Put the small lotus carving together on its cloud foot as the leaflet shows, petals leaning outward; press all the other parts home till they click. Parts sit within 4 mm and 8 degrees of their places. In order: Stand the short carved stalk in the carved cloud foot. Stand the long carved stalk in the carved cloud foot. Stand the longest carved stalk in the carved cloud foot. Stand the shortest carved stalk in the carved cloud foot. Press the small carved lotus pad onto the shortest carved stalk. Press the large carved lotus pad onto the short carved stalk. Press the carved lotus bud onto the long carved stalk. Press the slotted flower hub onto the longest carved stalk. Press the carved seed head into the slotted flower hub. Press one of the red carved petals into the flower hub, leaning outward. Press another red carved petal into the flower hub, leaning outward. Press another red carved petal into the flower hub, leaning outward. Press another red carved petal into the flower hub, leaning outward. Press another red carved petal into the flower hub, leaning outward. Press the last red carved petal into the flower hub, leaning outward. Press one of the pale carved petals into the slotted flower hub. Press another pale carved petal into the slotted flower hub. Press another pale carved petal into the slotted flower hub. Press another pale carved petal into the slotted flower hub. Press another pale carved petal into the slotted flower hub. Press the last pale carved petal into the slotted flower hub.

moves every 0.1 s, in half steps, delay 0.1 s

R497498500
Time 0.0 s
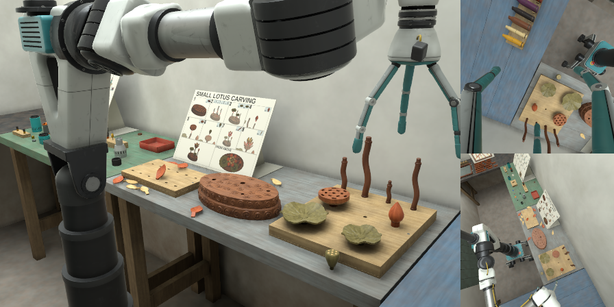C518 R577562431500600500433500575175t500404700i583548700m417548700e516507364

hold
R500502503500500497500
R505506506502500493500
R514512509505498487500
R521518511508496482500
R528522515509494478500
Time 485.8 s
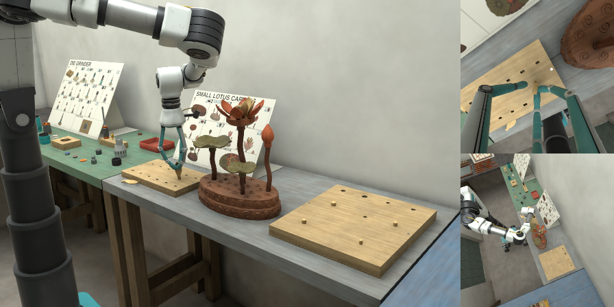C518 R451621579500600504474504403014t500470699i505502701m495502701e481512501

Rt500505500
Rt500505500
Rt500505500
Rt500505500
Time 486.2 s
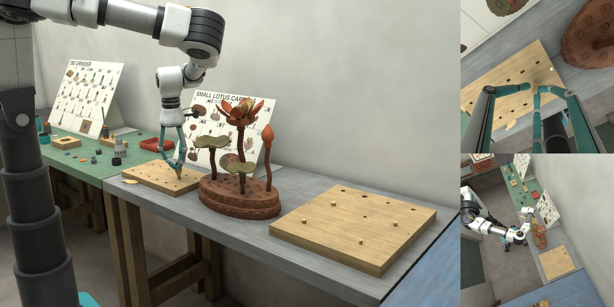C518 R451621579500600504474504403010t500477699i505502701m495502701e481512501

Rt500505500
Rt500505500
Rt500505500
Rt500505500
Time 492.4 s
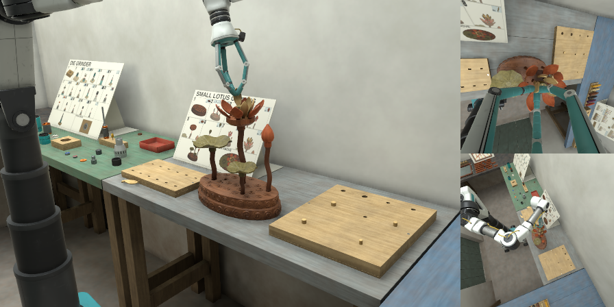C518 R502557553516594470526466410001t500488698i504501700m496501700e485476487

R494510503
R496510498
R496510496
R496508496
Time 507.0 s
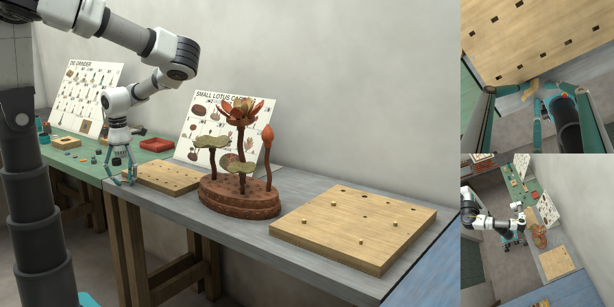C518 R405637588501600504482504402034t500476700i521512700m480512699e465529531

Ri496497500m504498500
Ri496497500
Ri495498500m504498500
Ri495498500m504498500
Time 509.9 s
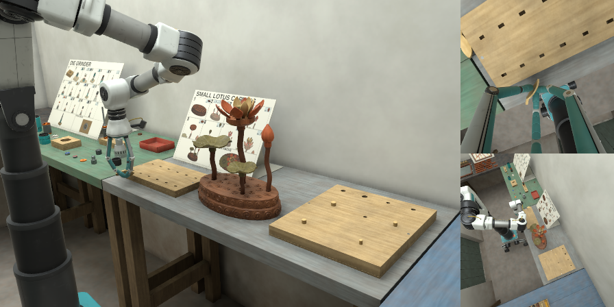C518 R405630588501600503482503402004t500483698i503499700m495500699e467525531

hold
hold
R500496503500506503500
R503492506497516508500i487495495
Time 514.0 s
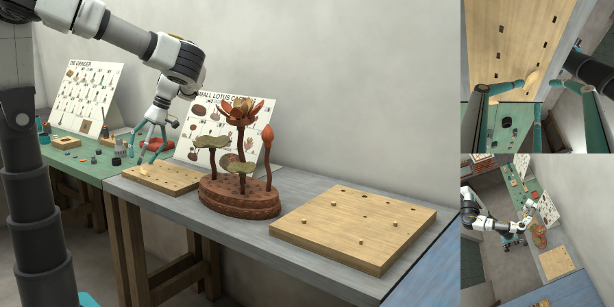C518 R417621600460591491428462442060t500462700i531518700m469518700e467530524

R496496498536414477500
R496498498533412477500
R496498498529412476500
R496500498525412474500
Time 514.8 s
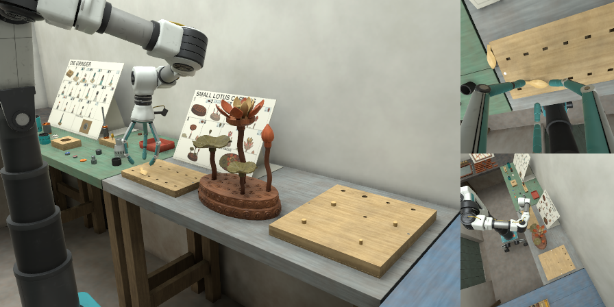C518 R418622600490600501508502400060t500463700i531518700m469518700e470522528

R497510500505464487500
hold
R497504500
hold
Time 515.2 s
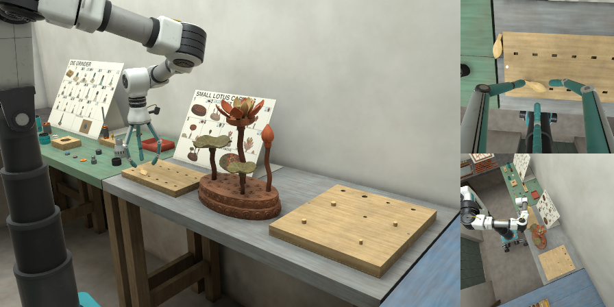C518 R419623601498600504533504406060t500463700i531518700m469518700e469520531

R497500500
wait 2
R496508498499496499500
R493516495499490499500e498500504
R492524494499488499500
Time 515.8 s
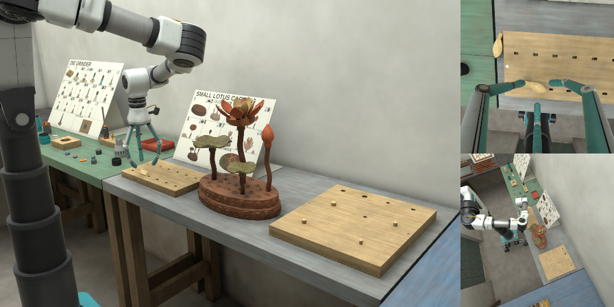C518 R419624601499600504535504406060t500463700i531518700m469518700e469520531

R493526495500490500500
R494526497
R497524497500496500500
R497518500
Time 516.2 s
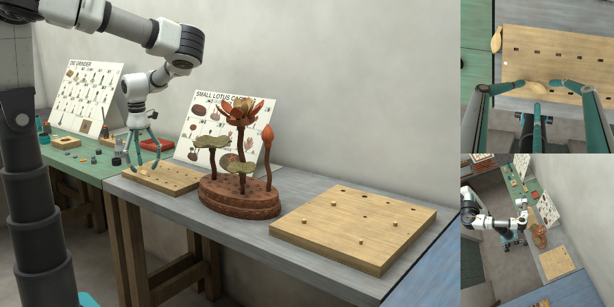C518 R418628600499600503540503408060t500463700i531518700m469518700e468522532

R497512500
R497506500
hold
hold
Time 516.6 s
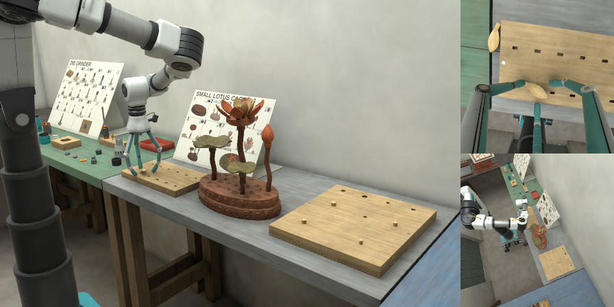C518 R418631600499600503541503409060t500463700i531518700m469518700e468523532

hold
Ri496498502m503498502
Ri497498502
Ri497498502m503498502
Ri495497501m505497501
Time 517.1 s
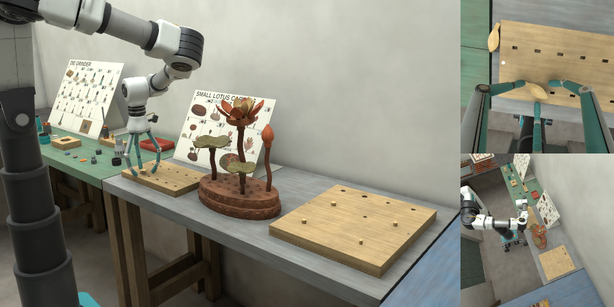C518 R418631600499600503541503409056t500463700i529517701m471517701e468523532

Ri494497500m506497500
Ri493496500m506496500
Ri493496499m506496499
Ri493496499m506496499
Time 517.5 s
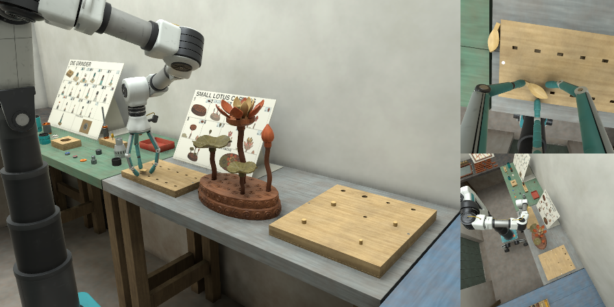C518 R418631600499600503541503409047t500463700i523513702m477513702e468523532

Ri493496499m506497499
Ri494497500m506497500
Ri494497500m506497500
Ri494496499m506497500
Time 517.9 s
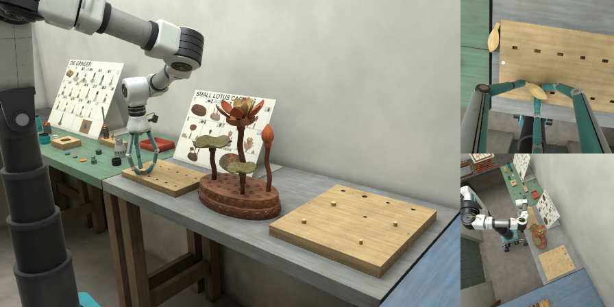C518 R418631600499600503541503409035t500463700i515508701m484509701e468523532

Ri493496499m506496499
Ri494497499m507496499
Rm505497499
R497498500
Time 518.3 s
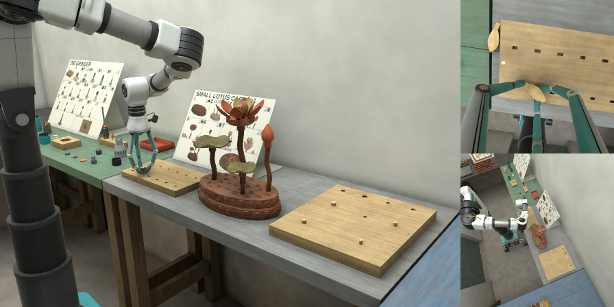C518 R418631600499600503541503409023t500463700i507504700m492505700e468523532

R497496500
hold
R499496501
hold
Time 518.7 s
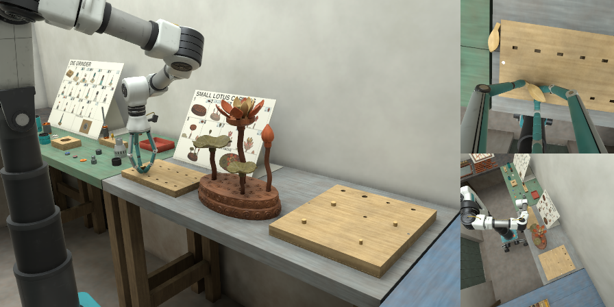C518 R418630600499600503541503409021t500463700i506504700m494503700e468523532

hold
hold
hold
R496492501
R494484505
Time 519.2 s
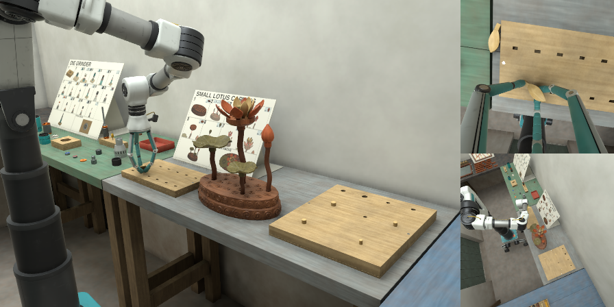C518 R418630600499600503541503409021t500463700i506504700m494503700e468523532

R493476510
R491470514
R488468519
R486468523
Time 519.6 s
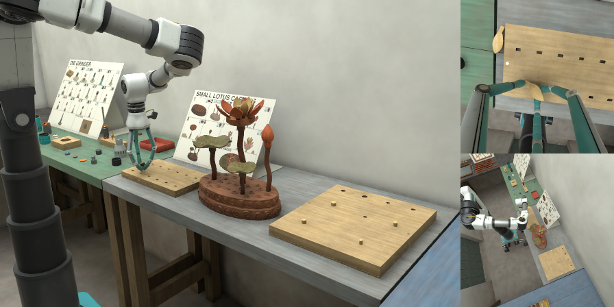C518 R417627601499600503541503409021t500463700i506504700m494503700e468521533

R485472528
R485478528
R488484522
hold
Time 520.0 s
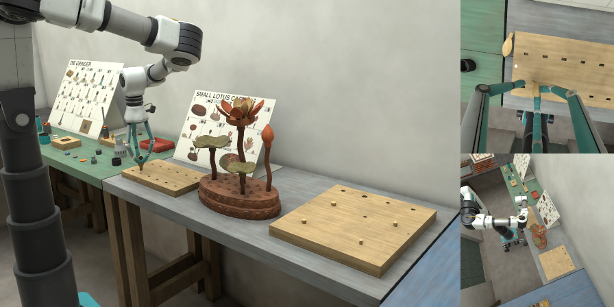C518 R416623605499600503541503409021t500463700i506504700m494503700e467519536

hold
hold
hold
R499498499t500505500i496498500m504498500
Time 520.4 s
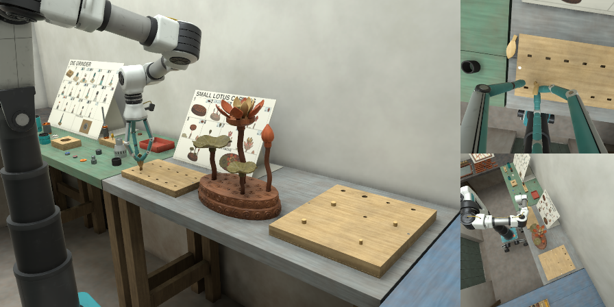C518 R415622607499600503541503409021t500463700i506504700m494503700e466519537

R499496499
Rt500505500i497498499m504498499
Rt500505500
Rt500505500
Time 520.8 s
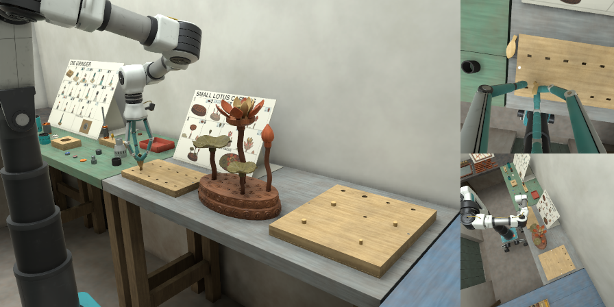C518 R415621606499600503541503409015t500469700i505502701m495502701e466519537

Rt500505500
Rt500505500
Rt500505500
Rt500505500
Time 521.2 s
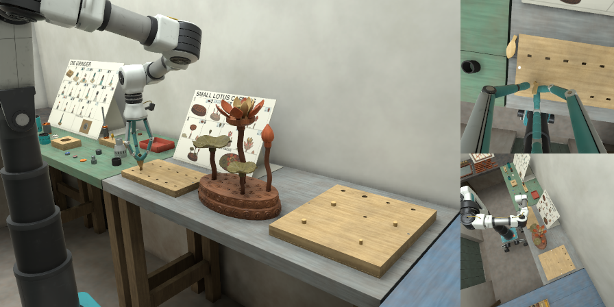C518 R415621606499600503541503409010t500476700i505502700m495502700e466519537

Rt500505500
Rt500505500
Rt500505500
Rt500505500
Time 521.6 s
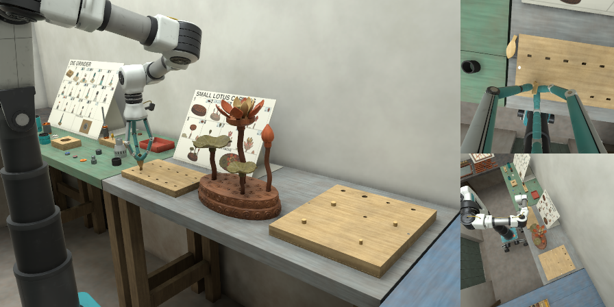C518 R415621606499600503541503409006t500482700i505502700m495502700e466519537

Rt500505500
Rt500502499i495498498m505498498
Rt500507497i489494495m511494495
Rt500511495i482491492m517491492
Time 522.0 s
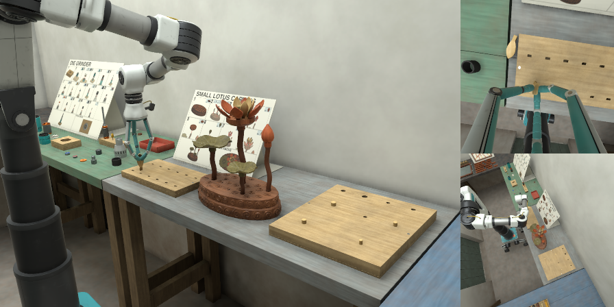C518 R415621606499600503541503409004t500485700i505502700m495502700e466519537

Rt500513495i480490491m519490491
hold
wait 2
R497492500
R497482500
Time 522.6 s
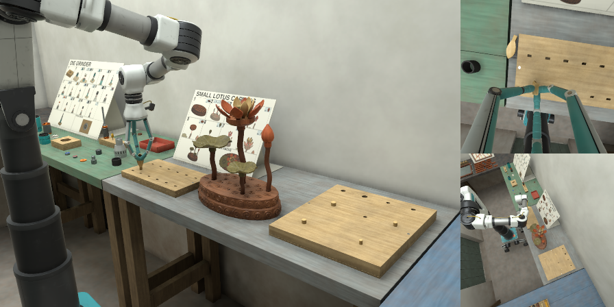C518 R415621606499600503541503409001t500487698i504502700m496501700e466519537

R497472500
R497468500
R497466500
R497468500
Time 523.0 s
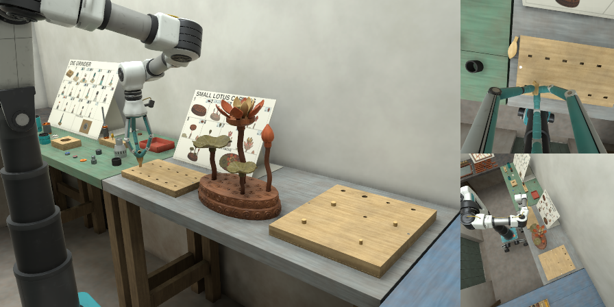C518 R415618606499600503541504409001t500487698i504502700m496501700e467517537

hold
R497488500
hold
hold
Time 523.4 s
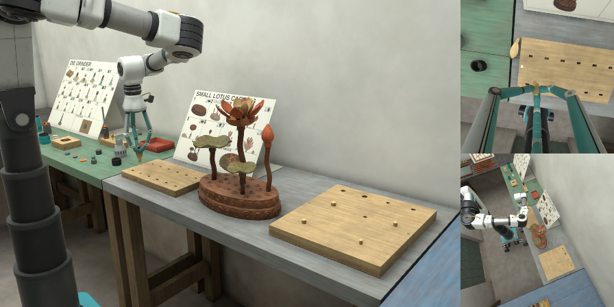C518 R415614606499600503541503409001t500487698i504502700m496501700e468515537

hold
R503490497
R509478492500496497500
R528454480499490496500
R547436465498484491500
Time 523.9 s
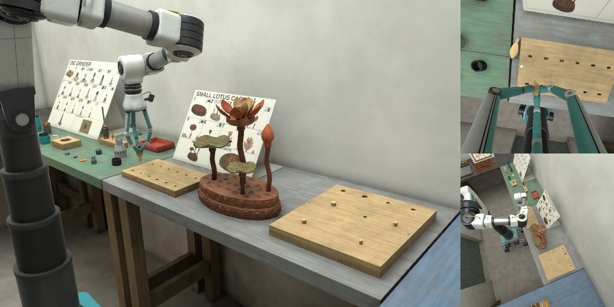C518 R416612606499600503541503409001t500487698i504502700m496501700e469514536

R569416450496476490500
R582406438495472488500
R591400430493468487500
R596398428492468486500
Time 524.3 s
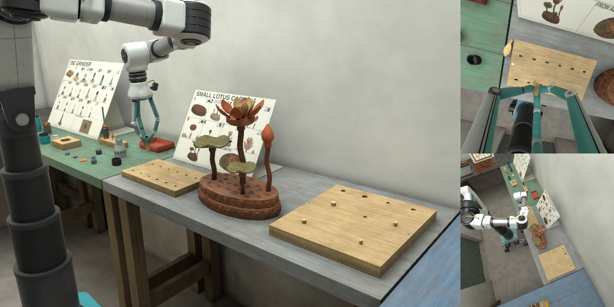C518 R426601599504600502552500414001t500487698i504502700m496501700e475505529

R596398428492466486500e537416417
R596398428489466485500e533416412
R595398426489466485500e528422409
R596398428488468487500e521428405
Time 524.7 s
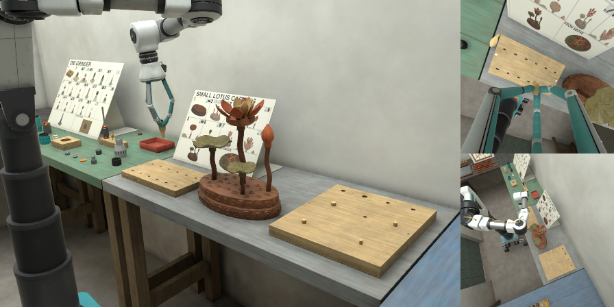C518 R443584587511599500567492426001t500487698i504502700m496501700e482491515

R596398428488468487500e515430402
R596398428488468487500e510436398
R595398429488468487500
R595398429488468487500
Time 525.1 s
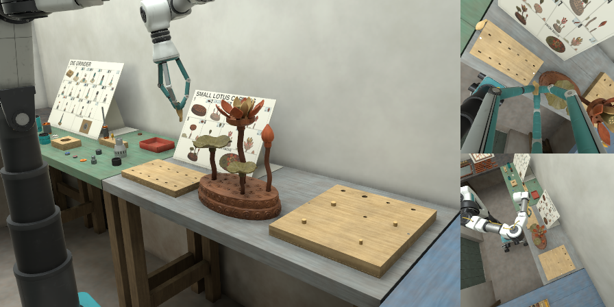C518 R459568575519598497578483440001t500487698i504502700m496501700e485479499

R596398428486468488500
R596402428485468487500
R599416425484468488500
R601434424482466487500
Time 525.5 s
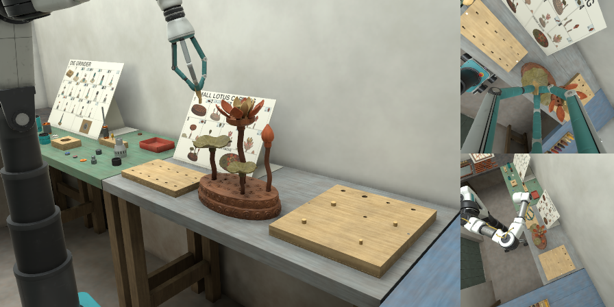C518 R476551563526596495586474457001t500487698i504502700m496501700e484472483

R595468429484468488500
R582500438485474489500
R556530457490482493500e491512451
R532548476495490494500
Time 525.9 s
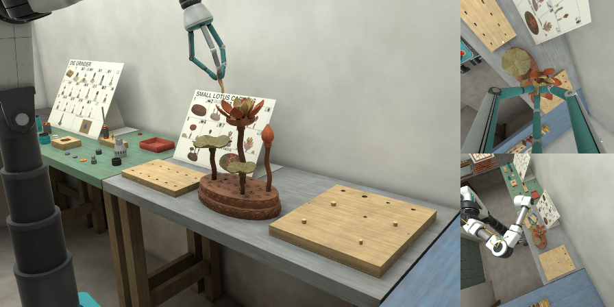C518 R493544551533594492591466475001t500488698i504502700m496501700e482471469

R513554491497494497500
R503552497
R499542499
R497530500
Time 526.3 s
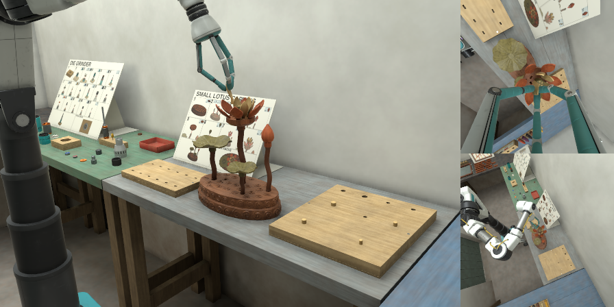C518 R498552547536593491591463481001t500488698i504502700m496501700e482473467

R496516501
R496508501
hold
hold
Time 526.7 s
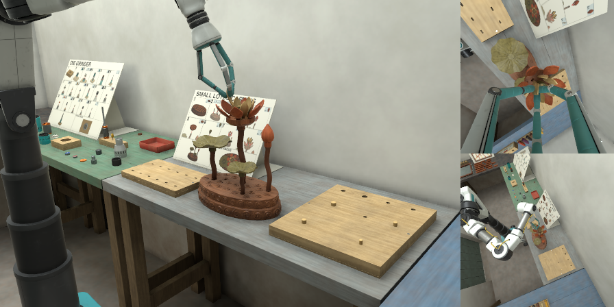C518 R498556547536593491591463481001t500488698i504502700m496501700e482474467

hold
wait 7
R494504500
R493508501
R492512500499500499500
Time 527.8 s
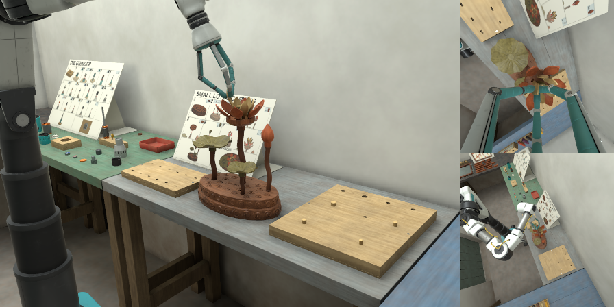C518 R498557548536593492591463481001t500488698i504502700m496501700e482475467

R493512501
R496512498
R499510499
R500510497
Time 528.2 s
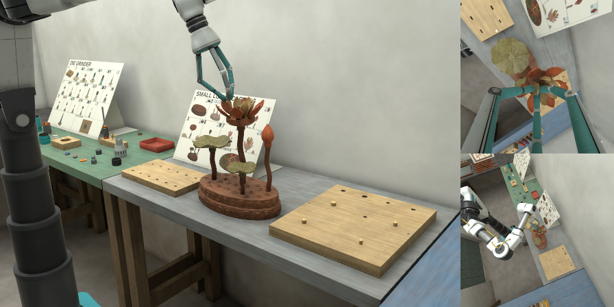C518 R497559548536593491591463481001t500488698i504502700m496501700e483475468

R502510496
R500510497
R499510499
R497512500
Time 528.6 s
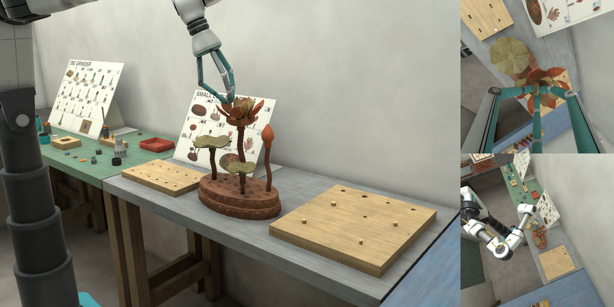C518 R498561547536593491591463481001t500488698i504502700m496501700e483476467

R497512500
hold
hold
hold
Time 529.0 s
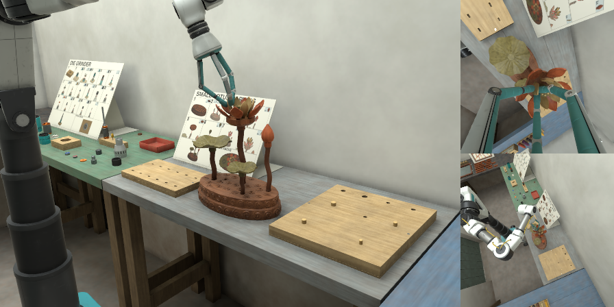C518 R498563547536593491591463481001t500488698i504502700m496501700e483477467

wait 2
R496496501t500509497i484491493m516491493
Rt500504499i493496497m507496497
Rt500499500i501500500m499500500
R497496500t500499500i501501500m499501500
R497494500t500499500i501501500m499501500
